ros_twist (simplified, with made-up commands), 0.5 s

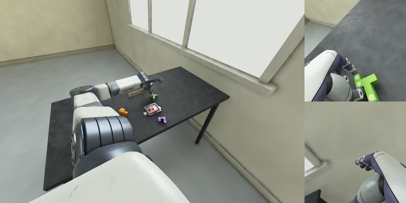R 562 -51 338, 50 74 -44, 84 -54 4, 96, tips 15 -12 123, 21 106 124, 4 106 125, -13 107 122, -28 104 102. L 443 684 44, 15 -9 -98, -51 -86 0, 13, tips 15 -28 124, 16 -68 125, 6 -43 69, -10 -40 61, -21 -40 56. Camera 92 73 607, 37 64 -67, 86 -50 0

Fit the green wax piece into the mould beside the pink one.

right_twist: {linear: {x: 0.000, y: 0.000, z: 0.000}, angular: {x: 0.00, y: 0.00, z: 0.00}}
right_gripper: {position: 0.096}
right_thumb: {thumb_x: 0.000, thumb_y: 0.000, thumb_z: 0.000}
right_index: {index_x: 0.000, index_y: 0.000, index_z: 0.000}
right_middle: {middle_x: 0.000, middle_y: 0.000, middle_z: 0.000}
right_ring: {ring_x: 0.000, ring_y: 0.000, ring_z: 0.000}
right_little: {little_x: 0.000, little_y: 0.000, little_z: 0.000}
left_twist: {linear: {x: -0.001, y: -0.012, z: 0.048}, angular: {x: -0.01, y: -0.01, z: -0.68}}
left_gripper: {position: 0.000}
left_thumb: {thumb_x: 0.000, thumb_y: 0.000, thumb_z: 0.000}
left_index: {index_x: 0.000, index_y: 0.000, index_z: 0.000}
left_middle: {middle_x: 0.000, middle_y: -0.001, middle_z: -0.009}
left_ring: {ring_x: 0.000, ring_y: -0.001, ring_z: -0.006}
left_little: {little_x: -0.001, little_y: -0.002, little_z: -0.007}
